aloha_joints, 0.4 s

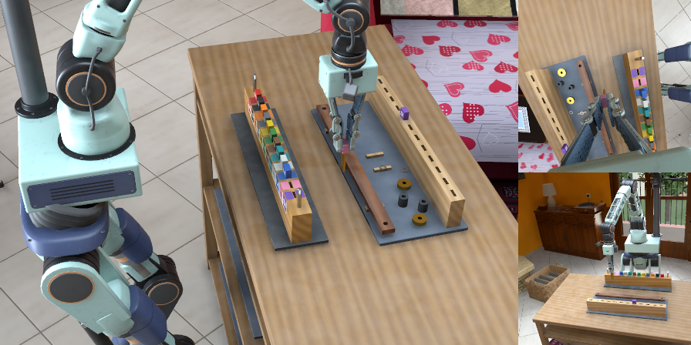R joints 4 25 -12 103 7 51 -109, 499 -111 185, 1 0 -100, -100 0 -1, 11. Torso joints 387. Base. Camera 57 -1341 1169, 17 76 -63, 97 -23 -1
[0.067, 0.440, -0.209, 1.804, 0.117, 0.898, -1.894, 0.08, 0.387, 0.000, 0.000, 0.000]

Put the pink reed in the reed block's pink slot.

[0.077, 0.260, -0.217, 2.102, 0.086, 0.783, -1.906, 0.05, 0.387, 0.000, 0.000, 0.000]
